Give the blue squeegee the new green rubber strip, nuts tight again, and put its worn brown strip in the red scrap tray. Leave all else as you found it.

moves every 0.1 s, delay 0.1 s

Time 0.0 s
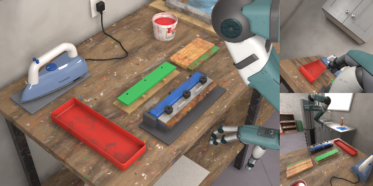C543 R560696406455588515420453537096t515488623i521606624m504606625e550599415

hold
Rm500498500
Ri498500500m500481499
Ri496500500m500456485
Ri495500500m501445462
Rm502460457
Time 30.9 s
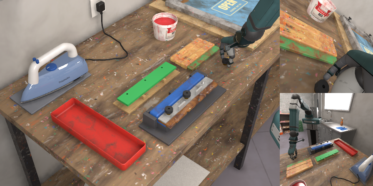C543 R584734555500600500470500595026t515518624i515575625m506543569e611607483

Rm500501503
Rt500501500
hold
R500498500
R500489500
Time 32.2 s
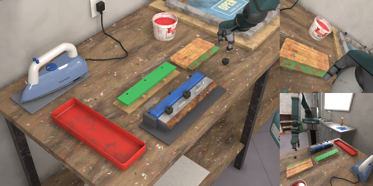C543 R575709541500600500462499592022t516521624i516572625m506543574e609584469

R464500449499489500500t500499500i499500500m500500501
R464500448499489500500t500504500i500496500m500500499
R463500447499488500500t500499500i500501500m500500501
R462501448500488500500t499499500
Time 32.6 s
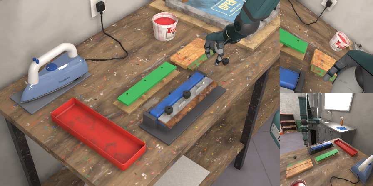C543 R563709523500600500450500586019t516523624i515570625m506544574e604580463

R463501449500488500500m500500501
R465500452500488500500
R469501456499489500500
R474504464499491500500
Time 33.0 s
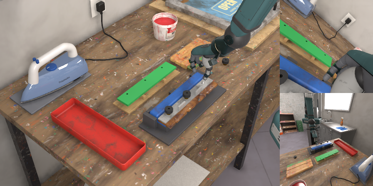C543 R549709503500600501435500576021t515521624i515572625m506544575e596577455

R480506473499493500500
R488504484
hold
hold
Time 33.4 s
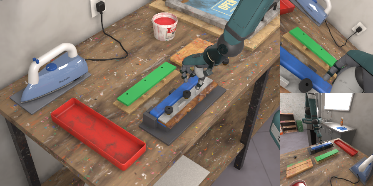C543 R543711494500600500429500571022t515521624i515572625m506544575e591578451

hold
hold
hold
R500508500t500502500i500499500
R500516500t500506499i500495499m500500498
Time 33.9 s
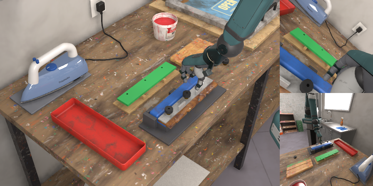C543 R543711493500600500429500571022t515521624i515572625m506544575e591578451

R500520500t500502500i500499500m500500499
R501517499t500505499i500495499m500500498
R508510493t500500501i500500501m500500501
R512503487t500504499i500495499m500500499
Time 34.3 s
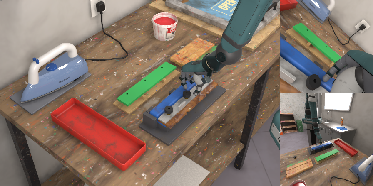C543 R543719493500600499429501571015t515526624i516568625m506544573e588583454

R502500486501498501500t500497501i500502501m500500501
R487500487500496500500
R483500483500494500500
R483500479500494500500t500499500
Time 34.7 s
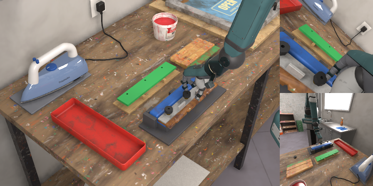C543 R543719489500600500427500569020t515524624i514575626m506543574e587582453

R478500494500496500500i502493499
R473500515i501491499
R487500522499502500500i500497499
R508501517500504500500
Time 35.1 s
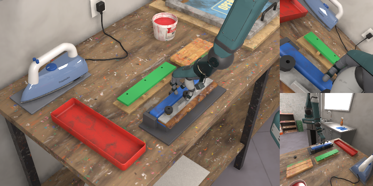C543 R534719489500600500424500565018t516523624i516569625m506543574e584584451

R516499517500505500500i499501500
R516499519500505500500
R521500505t493506499
R526500485t494510499
